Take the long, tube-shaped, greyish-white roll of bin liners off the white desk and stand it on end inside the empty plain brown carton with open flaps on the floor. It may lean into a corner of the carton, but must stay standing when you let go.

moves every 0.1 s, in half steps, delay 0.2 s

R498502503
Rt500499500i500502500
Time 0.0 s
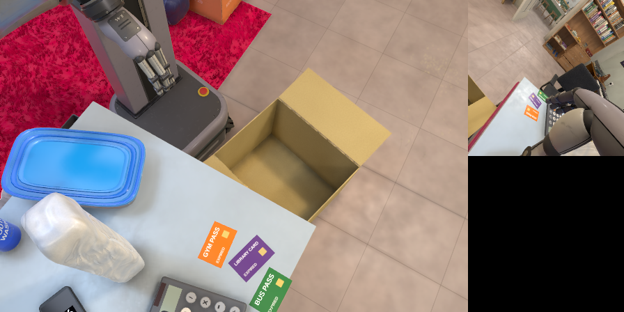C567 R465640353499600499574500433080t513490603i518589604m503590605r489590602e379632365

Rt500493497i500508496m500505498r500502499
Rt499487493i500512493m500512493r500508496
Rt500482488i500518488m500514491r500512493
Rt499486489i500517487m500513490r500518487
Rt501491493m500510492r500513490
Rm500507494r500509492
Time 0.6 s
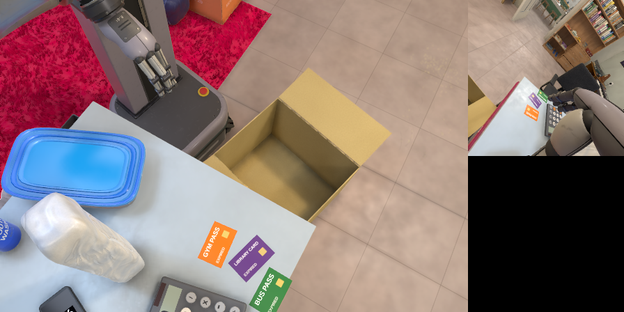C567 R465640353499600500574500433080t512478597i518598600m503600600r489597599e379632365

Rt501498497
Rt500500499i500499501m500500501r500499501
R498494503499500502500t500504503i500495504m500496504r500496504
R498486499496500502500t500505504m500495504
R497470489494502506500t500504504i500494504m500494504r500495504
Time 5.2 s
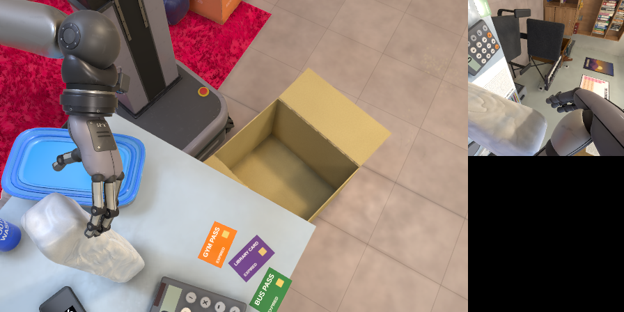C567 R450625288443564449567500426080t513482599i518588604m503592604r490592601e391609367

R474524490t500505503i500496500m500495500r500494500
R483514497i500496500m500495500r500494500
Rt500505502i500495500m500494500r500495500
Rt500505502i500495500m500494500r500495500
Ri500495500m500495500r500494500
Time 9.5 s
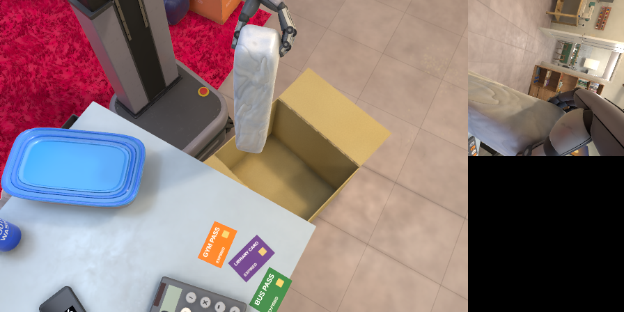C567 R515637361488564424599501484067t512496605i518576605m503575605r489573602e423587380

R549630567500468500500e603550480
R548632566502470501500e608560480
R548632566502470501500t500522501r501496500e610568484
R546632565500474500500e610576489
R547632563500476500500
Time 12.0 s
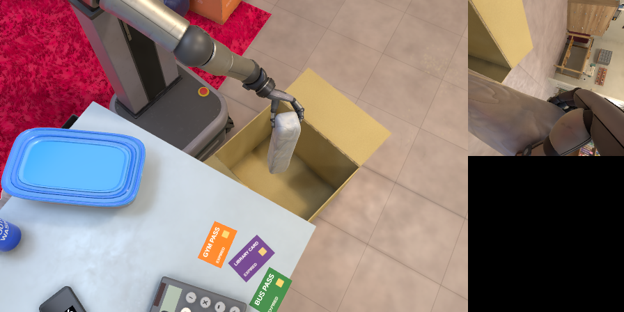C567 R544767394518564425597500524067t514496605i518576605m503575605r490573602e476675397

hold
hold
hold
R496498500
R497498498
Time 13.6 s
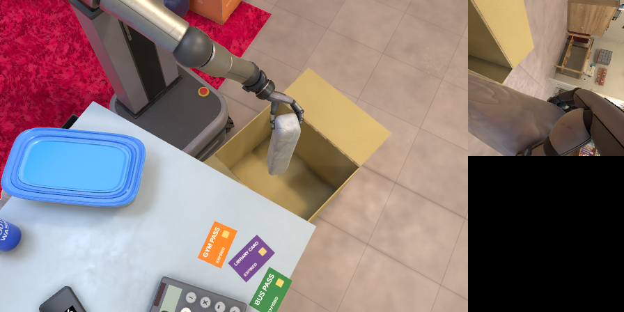C567 R544769394518564426597500524067t513496605i518576605m504575605r490573602e475678397

R497568501e494578515
R496566502e495576513
R496564502e495574513
R496556502e496568507
R497556501e496566507
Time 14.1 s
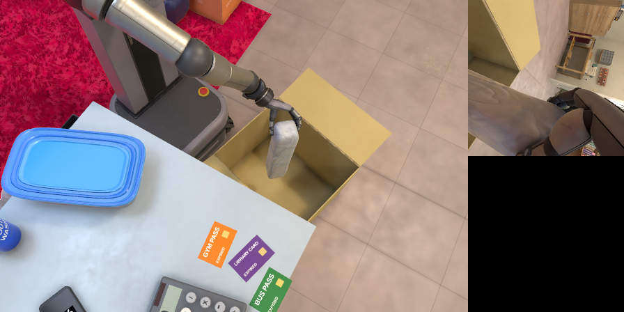C567 R544781393518564426597500524067t513496605i518576605m504575605r490573602e475689398

R497556501e497566505
R497556501e497568505
R496558502e496568507
R496558502e496570507
R496558502e496570507
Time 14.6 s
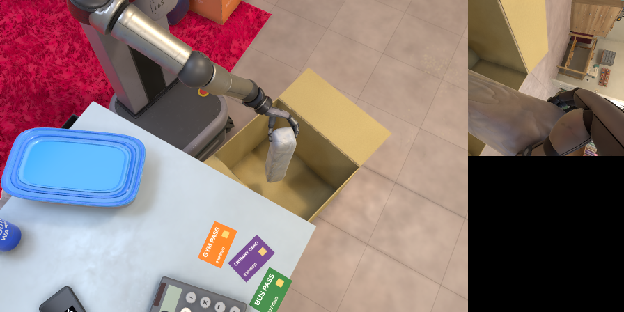C567 R544792394518564426597500524067t513496605i518576605m504575605r490573602e475701398

R496556502e497568505
R497556501e497566505
R497556501e497566505
R497556501e497566505
R497556501e497568505
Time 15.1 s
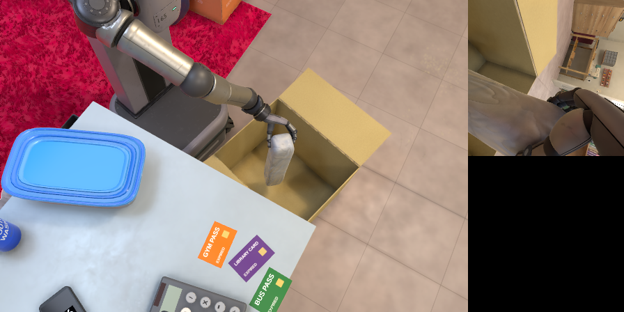C567 R544804394518564426597500524067t513496605i518576605m504575605r490573602e475713398

R497556501e497568505
R497556501e497566505
R496550502e500560500
R496538502e501550498
R497524501
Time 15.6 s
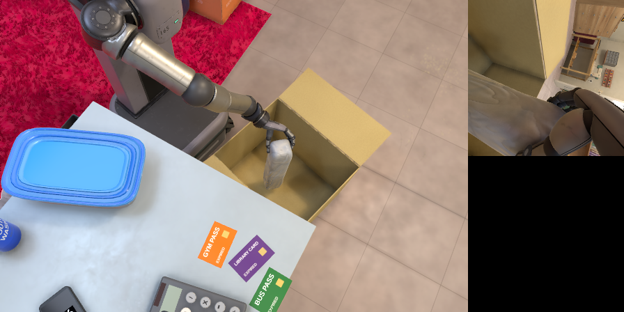C567 R544816394518564426597500524067t513496605i518576605m504575605r490573602e475724398

R497512501
R497504501
hold
hold
hold
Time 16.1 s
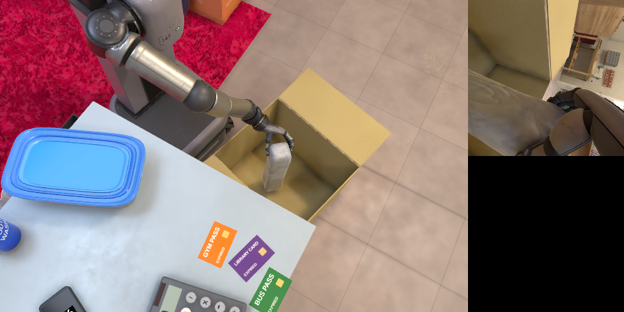C567 R544821393518564426597500524067t513496605i518576605m504575605r490573602e475729397

R497504501
R497508501t499522501i501487500m499494499
R496512502
R496514502
R496514502
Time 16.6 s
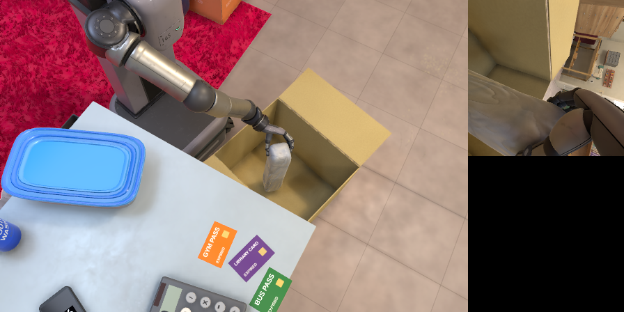C567 R544821393518564426597500524067t513496605i518576605m504575605r490573602e475730397

R497514501
R496514500
R495514502
R496514500
R496514502
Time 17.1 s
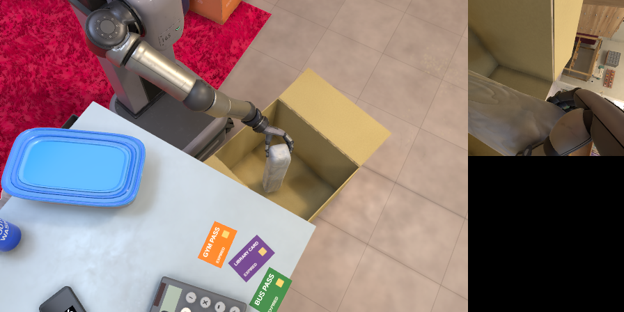C567 R544824394518564426597500524067t513496605i519576605m503575605r490573602e474733399

R496514502
R496512502
R495512502
R496496500
R496496500t502522501i499487500
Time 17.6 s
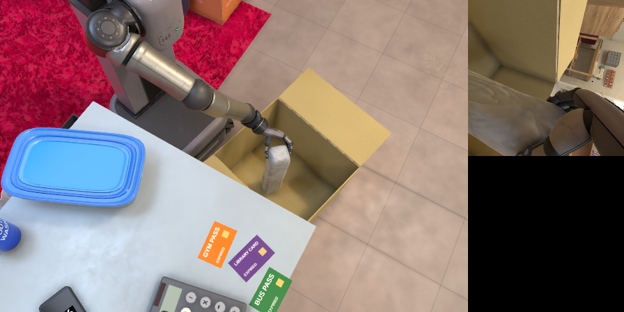C567 R544827394518564425597500524067t512496605i519576605m503575605r490574602e473736402

hold
hold
hold
hold
Rt501519502i500489500m500495500r500497500
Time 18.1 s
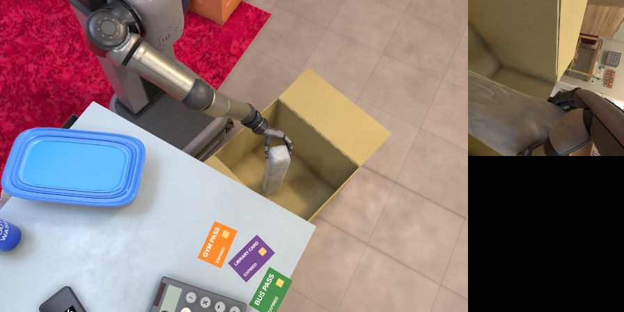C567 R544827394518564426597500524067t513496604i518576605m503575605r490574602e473735401

Rt500508501i500495500m500498500r500499500
Rt500499500i500501500m500501500r500501500
Rt500498500i500502500m500502500r500502500
Rt500497500i500503500m500503500r500504500
Rt500497499i500504500m500504500r500505500
Rt500492497i500513498m500514499r500513500
Rt499488494i500516496m500517497r500516497
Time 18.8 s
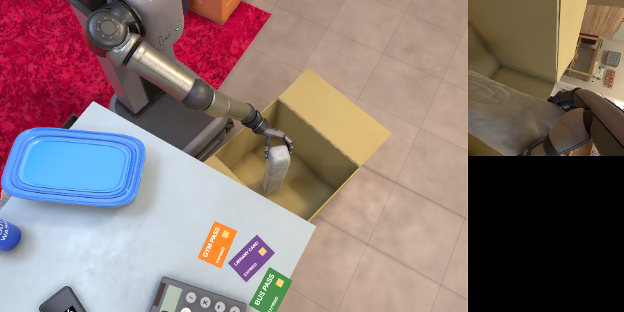C567 R544827394518564425597500524074t513492604i518579605m503578605r489576602e473735401

Rt500492496i500512496r500515496
Rt500497498r500509497
hold
R495492504
R495484509
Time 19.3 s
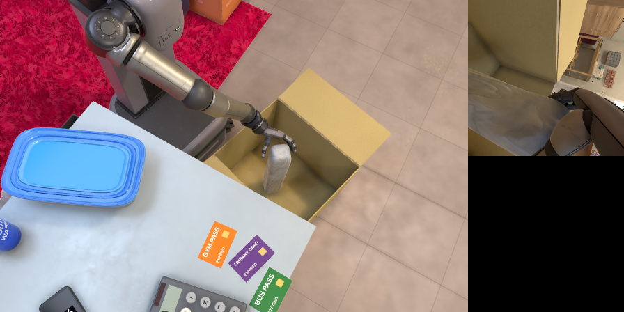C567 R544827394518564425597500524080t513483600i518595601m503595602r489595599e473735401

R493464517
R492444526
R489422535
R487404543
R486400545
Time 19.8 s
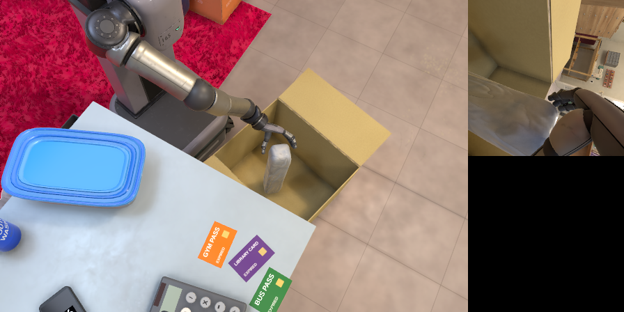C567 R543821396518564426597500524080t513483600i518596601m503596602r489596599e475731399

R487406543e516436477
R490428534
R492448523
R494470515
hold
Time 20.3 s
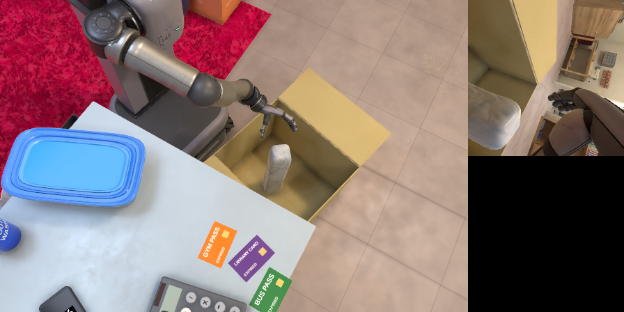C567 R541804404518564426597500524080t513483600i518596601m503596602r489596599e479717394

hold
hold
R499500502
hold
hold
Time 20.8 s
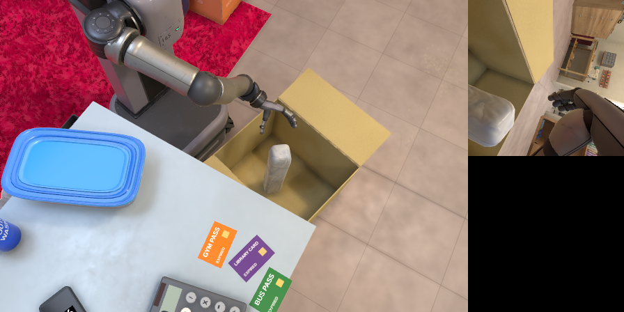C567 R541801405518564426597500524080t513483600i518596601m503596602r489596599e480714393

hold
hold
hold
hold
hold
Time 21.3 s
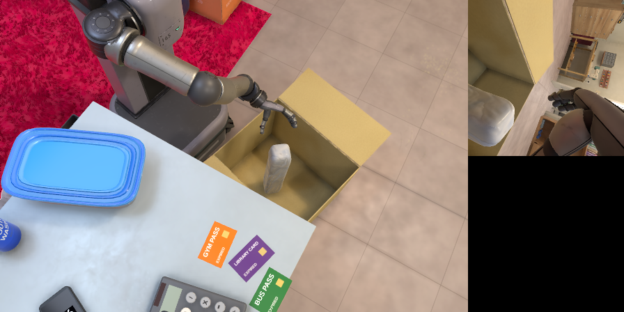C567 R541801405518564425597500524080t513483600i518596601m503596602r489596599e480714393

hold
hold
hold
hold
hold
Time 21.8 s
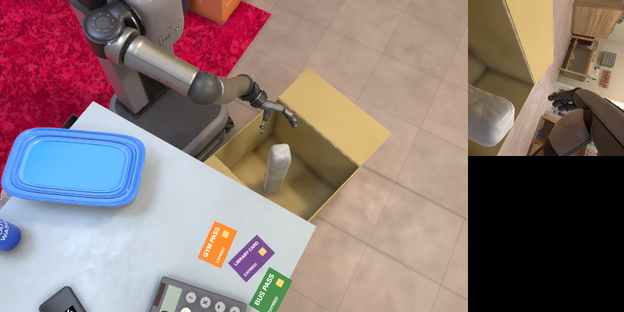C567 R541801405518564425597500524080t513483600i518596601m503596602r489596599e480714393

done
